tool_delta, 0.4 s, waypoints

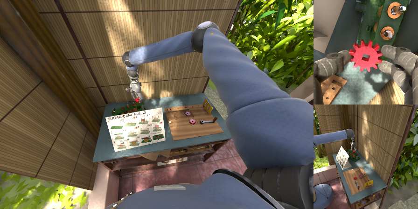R -165 629 673, 1 100 0, -62 0 78, 50, tips 0 -37 176, 15 36 178, -15 35 178. Base. Head -13 46. Camera 869, 0 72 69, 100 0 0

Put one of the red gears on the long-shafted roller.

R543533491500500495485t500510498i500492499m500493499 B500500500 E501500
